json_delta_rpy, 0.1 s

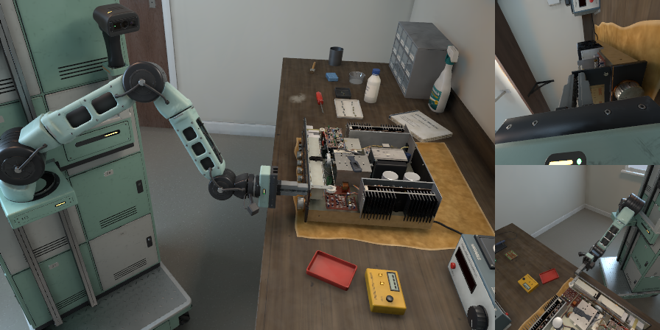R 698 458 923, 69 72 0, 5 -5 -100, 5. Camera 1265 -207 1603, -63 52 -57, 63 78 2

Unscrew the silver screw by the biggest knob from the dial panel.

{"arm": {"rotation": {"roll": -8.3, "pitch": -8.7, "yaw": 0.6}, "grip": 0.00}}
